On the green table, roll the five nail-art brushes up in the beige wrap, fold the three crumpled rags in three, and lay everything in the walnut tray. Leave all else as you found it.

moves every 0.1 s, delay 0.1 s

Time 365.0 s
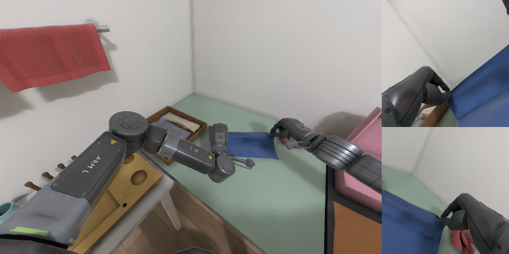C541 R585599351487584552509449585000t510543624i517551625m507545562r490543556l478542551e629573236 L529604360505560580490580440000t515464625i517450625m507455562r490457556l478458551e452561315 E512532

R499501498 L499504497
R499500498 Le499506500
Re501497501
hold
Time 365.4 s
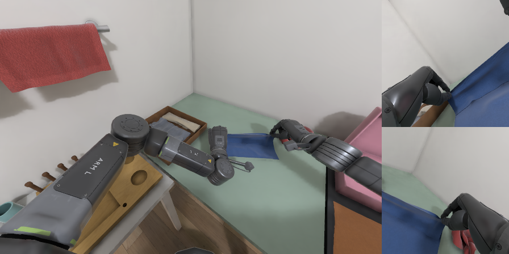C541 R585600350487584552509449585000t510543624i517551625m507545562r490543556l478542551e629573236 L529606359505560580491580441000t515464625i517450625m507455562r490457556l478458551e452564315 E512532

hold
hold
hold
R499498496 L499497496
R499498493501501500500 L498496493
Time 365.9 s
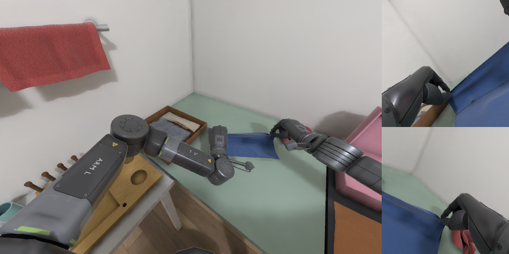C541 R585600350487584552509449585000t510543624i517551625m507545562r490543556l478542551e630572236 L529606359505560580491580441000t515464625i517450625m507455562r490457556l478458551e452564315 E512532

R498498489501501499500 L498494489
R497499487 L498494487
R497500485501500499500 L497494484
R497502483 L497497483
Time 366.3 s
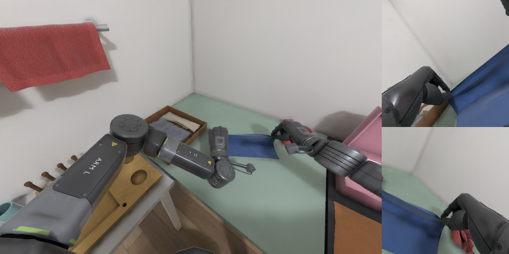C541 R585600346488584553509448585000t510543624i517551625m507545562r490543556l478542551e631573232 L528604355506560580491580441000t515464625i517450625m507455562r490457556l478458551e452563315 E512532

R497504482501500499500 L497500482499500500500e503500499
R498506482501500499500 L497502482498500500500
R497508483502500500500 L497503482496500500500
R497510484 L497506483494500500500
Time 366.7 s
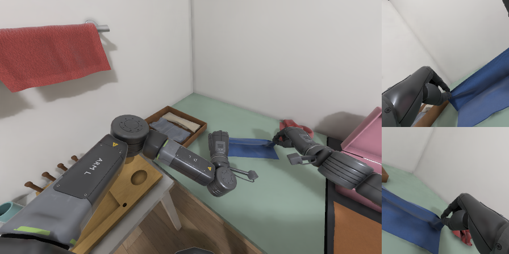C541 R584602340489583554509446584000t510543624i517551625m507545562r490543556l478542551e632573227 L527604348506561579491579440000t515464625i517450625m507455562r490457556l478458551e452564315 E512532

R497511487501501499500 L497507484494500499500
R498512489 L497509486494500499500
R498513490501500499500 L498510488494500499500
R499512491 L498509490493500500500e500503500
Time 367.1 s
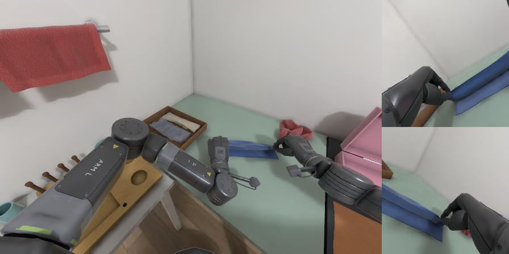C541 R584607336490583556509445583000t510543624i517551625m507545562r490543556l478542551e632574224 L527608343506566574491575434000t515464625i517450625m507455562r490457556l478458551e452566315 E512532

R499511493501500499500 L499509492493501500500
R499509495501501499500 L499507494494501500500
R499507497 L499506496494500499500
R499505498501500500500 L499504497494500499500
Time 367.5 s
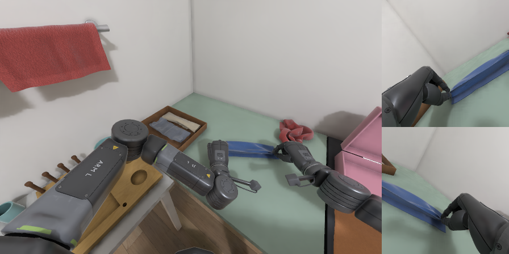C541 R584611333491582557509444582000t510543624i517551625m507545562r490543556l478542551e632576221 L527611339507573568491568428000t515464625i517450625m507455562r490457556l478458551e451568315 E512532

R499502498501500500500
hold
hold
hold
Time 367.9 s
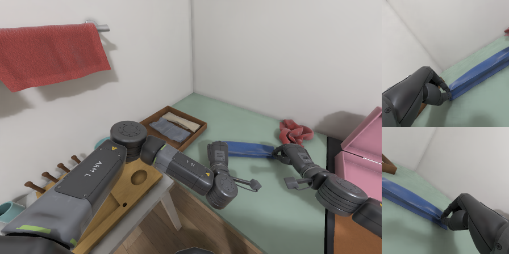C541 R584613332491581557509443582000t510543624i517551625m507545562r490543556l478542551e631577221 L527613339507576564491565424000t515464625i517450625m507455562r490457556l478458551e450569315 E512532

hold
hold
L499499501
hold
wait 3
